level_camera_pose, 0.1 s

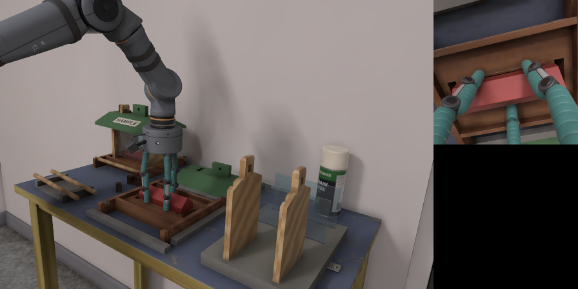R -129 370 804, 0 100 0, -100 0 9, 67. Base. Camera 385, 1 26 97, 100 -5 0
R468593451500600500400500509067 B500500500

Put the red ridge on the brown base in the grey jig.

R468593451500600500400500509087
